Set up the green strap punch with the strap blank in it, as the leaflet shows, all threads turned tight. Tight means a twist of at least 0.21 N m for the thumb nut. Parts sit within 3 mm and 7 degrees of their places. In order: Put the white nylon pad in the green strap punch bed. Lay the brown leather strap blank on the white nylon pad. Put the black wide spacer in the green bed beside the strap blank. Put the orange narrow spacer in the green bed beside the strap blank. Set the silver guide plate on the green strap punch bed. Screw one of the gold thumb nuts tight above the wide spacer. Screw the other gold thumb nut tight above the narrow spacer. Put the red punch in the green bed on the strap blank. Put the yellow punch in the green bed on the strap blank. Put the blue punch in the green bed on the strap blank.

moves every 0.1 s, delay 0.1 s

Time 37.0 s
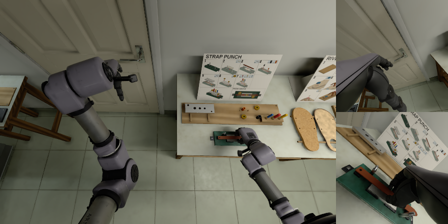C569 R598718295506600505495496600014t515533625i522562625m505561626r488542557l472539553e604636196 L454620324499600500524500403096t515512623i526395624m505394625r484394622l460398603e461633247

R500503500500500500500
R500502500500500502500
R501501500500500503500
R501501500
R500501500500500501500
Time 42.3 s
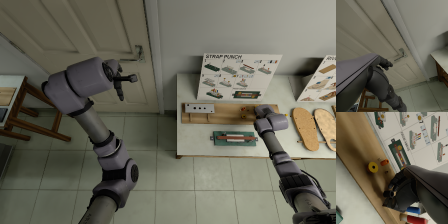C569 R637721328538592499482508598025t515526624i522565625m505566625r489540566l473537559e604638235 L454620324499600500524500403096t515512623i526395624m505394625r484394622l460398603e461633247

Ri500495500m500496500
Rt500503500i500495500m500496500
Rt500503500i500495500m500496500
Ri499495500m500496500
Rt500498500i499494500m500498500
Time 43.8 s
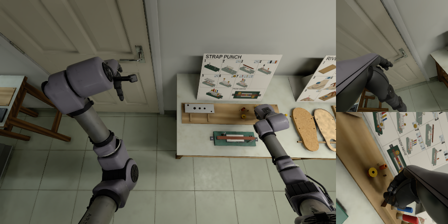C569 R631714326539592499482508598012t515532624i521557625m505560625r489540559l473538554e607637230 L454620324499600500524500403096t515512623i526395624m505394625r484394622l460398603e461633247

R455487479t500510497i500495498m500494497l500501498
R454487478t500511497
R452488478500499501500r500501499l500501499
R452489478
R452490478499499500500
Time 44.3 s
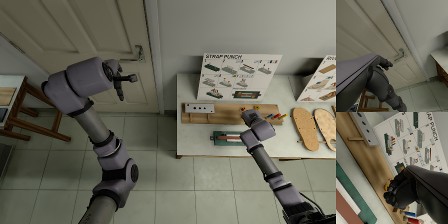C569 R605706314538592501481507598011t515532624i521556625m505560625r488542556l472539552e601641212 L454620324499600500524500403096t515512623i526395624m505394625r484394622l460398603e461633247

R452491478r500502499l500501499
R453493478
R458495480500499500500
R463497483
R473501488
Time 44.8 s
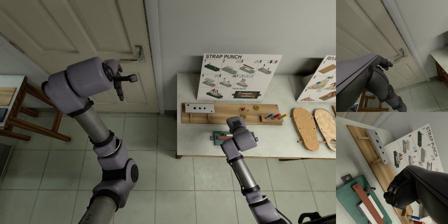C569 R583703303539592501479508598011t515532624i521556625m505560625r488543555l472540551e580647200 L454620324499600500524500403096t515512623i526395624m505394625r484394622l460398603e461633247

R481503492
R490503496
hold
hold
R501500500500500501500
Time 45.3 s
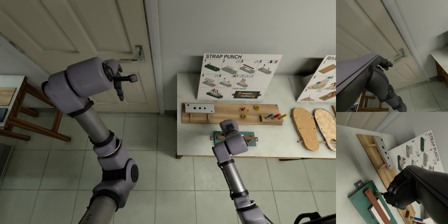C569 R577704301539592501479508598011t515532624i521556625m505560625r488543555l472540551e574648198 L454620324499600500524500403096t515512623i526395624m505394625r484394622l460398603e461633247

hold
hold
R500500500500500501500
R500500501501500507500
R501500501502500512500
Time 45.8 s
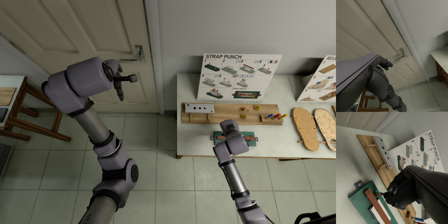C569 R577704301535594501479507598011t515532624i521556625m505560625r488543555l472540551e576648198 L454620324499600500524500403096t515512623i526395624m505394625r484394622l460398603e461633247

R501502500502500509500
R500505499
R499506500500500501500
R500506501
R501505500
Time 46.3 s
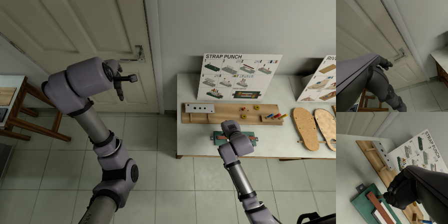C569 R577706301527596503479503598011t515532624i521556625m505560625r488543555l472540551e581647197 L454620324499600500524500403096t515512623i526395624m505394625r484394622l460398603e461633247

R500506499
R500506499
R500506501
R499506501
R500506500
